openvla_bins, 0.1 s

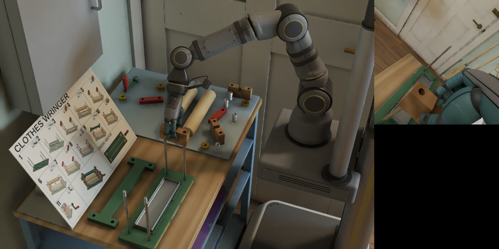R -34 24 1583, 5 77 63, -40 60 -69, 17, tips 14 23 104, 18 52 106, 4 53 105. Base. Camera 1249, -1 -76 -65

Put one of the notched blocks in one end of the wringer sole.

128 128 129 128 128 128 7 128 128 128 128 128 128 128 128 128 128 128 128
